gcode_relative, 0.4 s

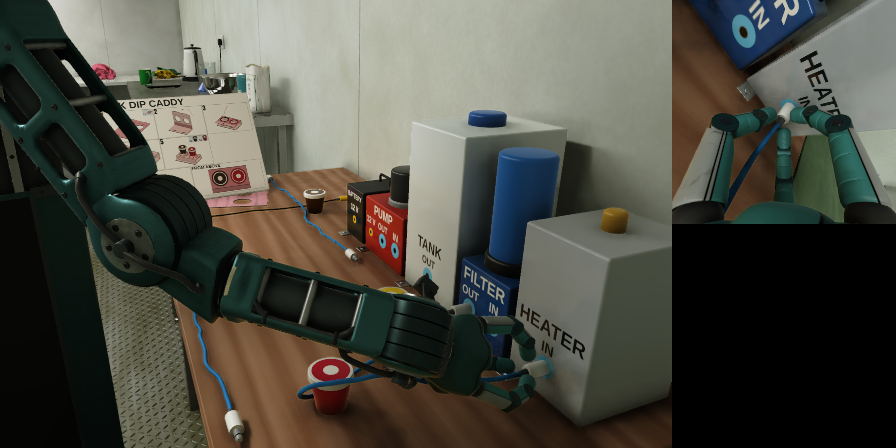R 401 488 56, 21 88 -42, 89 0 45, 21, tips 0 -19 152, 15 9 152, -17 10 152. Base. Camera 714 -27 450, -75 56 -35, 60 80 0

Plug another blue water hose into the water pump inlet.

G91 G1 X-1.6 Y-3.6 Z3.1 A0.0 B0.0 C0.0 S21.2
M100 (middle) 1.7 -0.4 -0.3
